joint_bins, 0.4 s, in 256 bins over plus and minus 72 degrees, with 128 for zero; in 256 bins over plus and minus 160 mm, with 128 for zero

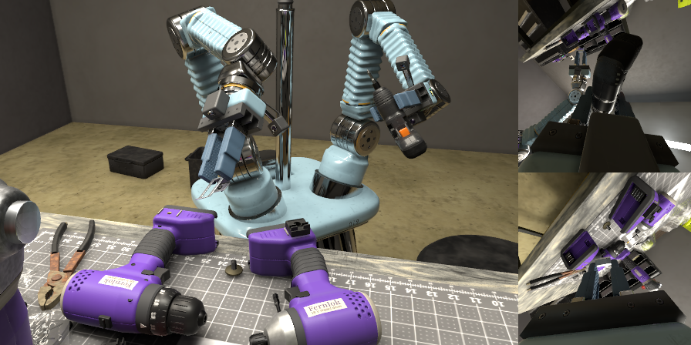R joints 28 -8 23 104 -64 47 96, 501 -455 115, 57 -56 -60, 82 38 43, 25. L joints -86 21 -72 124 119 68 10, 460 -82 146, 36 -92 13, 72 37 59, 41. Torso joints 250. Camera 1037 -686 366, -80 45 -40, 49 87 -1

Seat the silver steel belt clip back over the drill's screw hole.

133 123 119 136 106 109 102 0 123 135 116 122 116 133 83 86 128
